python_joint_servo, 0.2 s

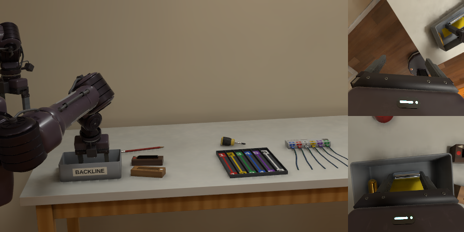R joints 103 -7 -120 56 -47 15 124, 642 117 20, 32 26 -91, 64 -77 0, 72. L joints -30 144 29 89 -76 45 123, 510 343 206, 0 0 -100, 0 -100 0, 110. Torso joints 597. Camera -708 -1218 654, 78 57 -24, 58 -81 -4
right.servo_j([1.789, -0.129, -2.092, 0.983, -0.820, 0.258, 2.168])
right.gripper.move(0.072)
left.servo_j([-0.522, 2.515, 0.512, 1.545, -1.329, 0.783, 2.141])
left.gripper.move(0.110)
torso.move(0.597)

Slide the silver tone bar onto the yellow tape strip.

right.servo_j([1.811, -0.051, -2.063, 1.131, -0.833, 0.192, 2.196])
right.gripper.move(0.062)
left.servo_j([-0.522, 2.515, 0.511, 1.544, -1.329, 0.783, 2.140])
